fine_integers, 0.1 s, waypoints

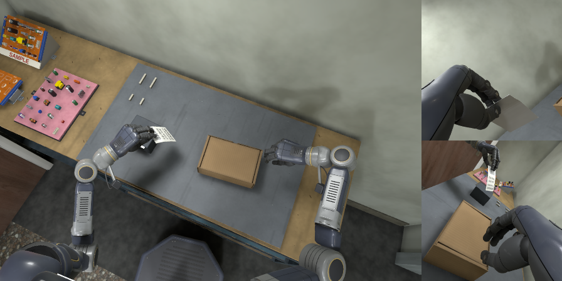R 543 -283 1049, 4 36 -93, 10 93 37, 13, tips 15 31 125, 24 60 126, 6 60 126, -10 40 66, -21 39 60. L 527 145 1086, 63 -47 -62, -49 38 -79, 0, tips 15 -40 123, 24 -51 125, 7 -51 125, -10 -43 56, -22 -42 51. Base. Camera 209 -139 1949, 37 8 -93, 22 -97 0
54290,-28345,104914,1715,30669,5804,1329,1519,3140,12473,2353,5969,12566,644,5969,12579,-967,4011,6614,-2147,3947,5951,52736,14487,108620,-11134,22534,-10934,0,1527,-3951,12345,2433,-5059,12497,692,-5073,12497,-993,-4293,5562,-2195,-4198,5102,0,0,0

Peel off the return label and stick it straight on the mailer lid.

54303,-26008,100835,1152,30704,5960,491,1526,3861,12221,2350,5489,12410,649,5434,12318,-984,4012,6577,-2147,3947,5851,53340,8513,108753,-8972,24534,-11423,52,1539,-4803,12064,2297,-4625,12320,606,-4523,12216,-1024,-4235,5578,-2141,-4160,5102,6,-31,4
